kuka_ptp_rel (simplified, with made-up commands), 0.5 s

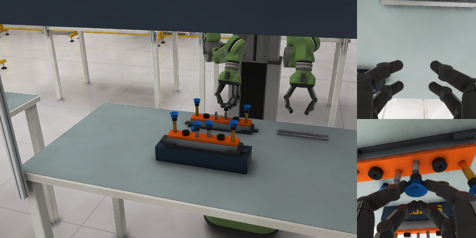R joints -32 -13 26 102 126 114 88, 474 -38 110, 45 -6 -89, 13 99 0, 20, tips 18 -18 145, 18 18 146, -18 5 146, -18 -4 146. L joints 10 -6 29 99 143 119 41, 542 260 147, 42 0 -91, 0 100 0, 40, tips 19 28 147, 18 -28 146, -18 -28 146, -18 28 146. Torso joints 820. Base. Camera 1905 266 726, -85 -31 -42, -33 94 -3

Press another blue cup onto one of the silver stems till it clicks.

R: PTP_REL {A1 0.11, A2 -0.03, A3 -0.73, A4 -0.17, A5 0.76, A6 -1.33, A7 0.87}
R: GRIP(5.4)
L: GRIP(40.4)
